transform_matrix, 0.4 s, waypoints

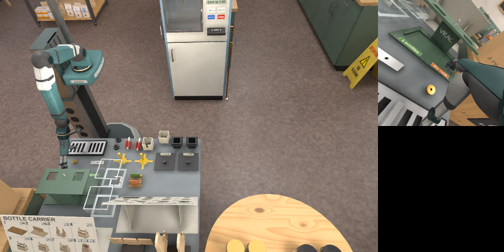R 67 -538 811, 2 -2 -100, -4 -100 1, 96, tips 14 -29 113, 21 124 111, 4 120 115. Base. Camera 892 -1324 2067, -7 64 -76, 100 6 -5
matrix: 0.999 -0.043 0.020 0.067 -0.043 -0.999 -0.016 -0.538 0.020 0.015 -1.000 0.811; gripper: 0.096; thumb: 0.014 -0.029 0.113; index: 0.021 0.124 0.111; middle: 0.004 0.120 0.115
base: 0.000 0.000 0.000

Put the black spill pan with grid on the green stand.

matrix: 0.999 -0.044 0.018 0.067 -0.044 -0.999 -0.016 -0.536 0.019 0.015 -1.000 0.812; thumb: 0.015 -0.033 0.110; index: 0.021 0.123 0.112; middle: 0.004 0.122 0.115
base: 0.000 0.000 -0.001
